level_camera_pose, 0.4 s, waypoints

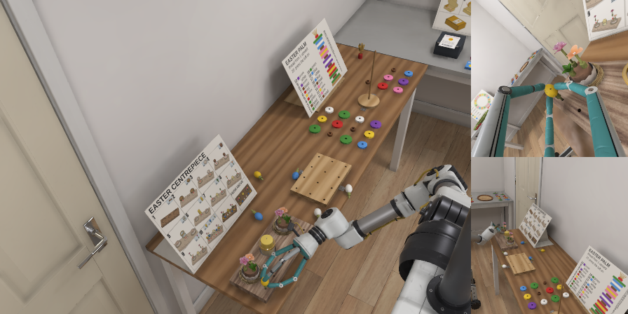R -31 1313 747, -80 27 -54, 8 94 34, 23, tips 0 -17 199, 16 9 199, -16 10 199. Base. Camera 1388, -7 70 71, 100 10 0
R492828437420527446508594534023t500500500i500500500m500500500 B500500500

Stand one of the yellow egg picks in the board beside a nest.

R492831436420527446508594534008t500506498i489494496m511495497
